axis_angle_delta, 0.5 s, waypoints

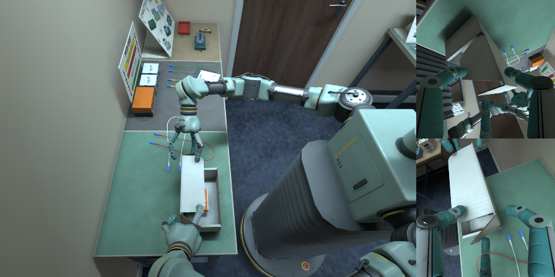R 606 -125 1056, 2 71 -71, 66 -54 -52, 82, tips 0 -49 147, 42 24 147, -43 25 146. L 597 108 1065, -13 -66 -74, 99 -15 -4, 79, tips 0 47 147, 41 -23 146, -41 -24 147. Base. Camera 577 277 1774, -5 -55 -83, -100 3 4

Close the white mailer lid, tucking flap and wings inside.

right position: 0.1 0.0 -0.2; rotation: -0.69 -0.64 -0.34 0.3; gripper: 8.1; thumb: 0.0 0.2 0.0; index: 0.0 0.0 0.0; middle: 0.0 0.0 0.0
left position: -0.4 -1.4 -0.6; rotation: 0.32 -0.42 0.85 0.2; gripper: 7.9; thumb: 0.0 0.0 0.0; index: 0.0 0.0 0.0; middle: 0.0 0.0 0.0
base: 0.0 0.0 0.0
